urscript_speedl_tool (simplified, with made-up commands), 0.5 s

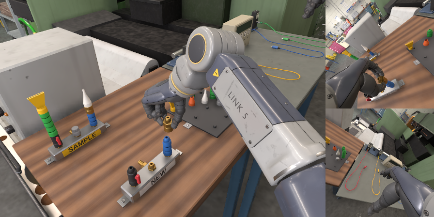R 469 209 689, 0 100 0, -56 0 83, 96, tips 15 -12 123, 21 106 124, 4 106 125, -13 107 122, -28 104 102. L -7 347 417, 0 100 1, 78 0 -63, 16, tips 15 -29 124, 24 -60 125, 7 -60 125, -10 -43 56, -22 -42 51. Base. Camera 1369, -3 60 80, 100 5 0

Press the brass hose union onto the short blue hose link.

right: speedl(in_tool([0.000, 0.000, 0.000, 0.00, 0.00, 0.00]), a=5)
right: rq_move(0)
right: set_thumb([0.000, 0.000, 0.000])
right: set_index([0.000, 0.000, 0.000])
right: set_middle([0.000, 0.000, 0.000])
right: set_ring([0.000, 0.000, 0.000])
right: set_little([0.000, 0.000, 0.000])
left: speedl(in_tool([-0.014, -0.001, 0.003, 0.00, 0.00, 0.00]), a=5)
left: rq_move(251)
left: set_thumb([0.000, 0.000, 0.000])
left: set_index([0.000, 0.000, 0.000])
left: set_middle([0.000, 0.000, 0.000])
left: set_ring([0.000, 0.000, 0.000])
left: set_little([0.000, 0.000, 0.000])
set_base([0.000, 0.000, 0.000])
